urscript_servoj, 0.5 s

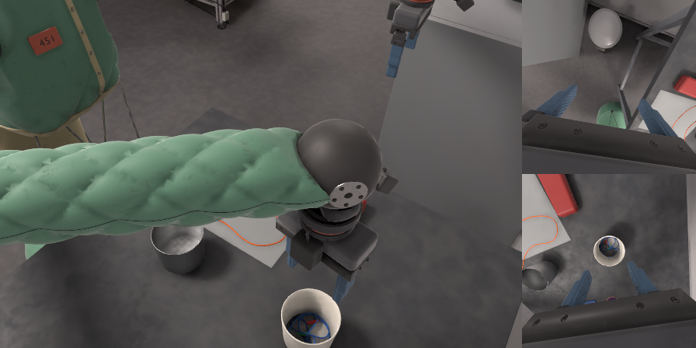R joints 111 39 -107 81 -74 89 -38, 908 -267 989, 0 0 -100, 98 -22 0, 65. L joints 103 47 -92 92 -81 97 -134, 840 284 990, 0 0 -100, 0 -100 0, 110. Torso joints 500. Camera 1002 -579 1525, -34 59 -73, 86 50 0
servoj([1.9385, 0.6827, -1.8606, 1.4103, -1.2911, 1.5562, -0.6671]) # right
rq_move(105) # right
servoj([1.7959, 0.8187, -1.5994, 1.6113, -1.4186, 1.6948, -2.3402]) # left
rq_move(0) # left
set_torso([0.500])

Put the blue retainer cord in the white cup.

servoj([1.9412, 0.6817, -1.8589, 1.4083, -1.2902, 1.5599, -0.6675]) # right
rq_move(103) # right
servoj([1.7960, 0.8190, -1.5994, 1.6121, -1.4187, 1.6948, -2.3398]) # left
